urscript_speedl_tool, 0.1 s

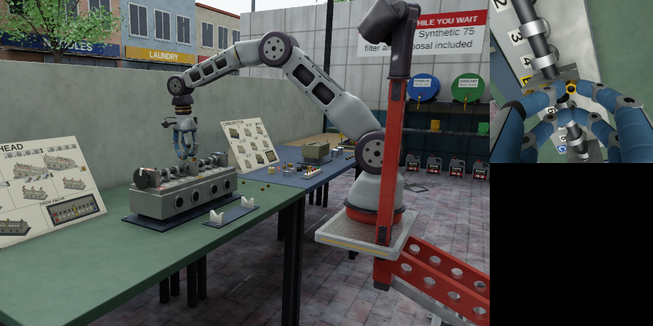R -212 243 1329, 6 100 5, -68 0 74, 8, tips 18 -12 147, 18 12 146, -18 7 144, -18 -6 144. Base. Camera 441, 0 20 98, 100 -2 0

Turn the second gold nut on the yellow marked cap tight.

speedl(in_tool([0.009, -0.042, -0.001, 0.16, 0.01, 2.14]), a=5)
rq_move(255)
set_thumb([0.000, 0.000, 0.000])
set_index([0.000, 0.000, 0.000])
set_middle([0.000, 0.000, 0.000])
set_ring([0.000, 0.000, 0.000])
set_base([0.000, 0.000, 0.00])
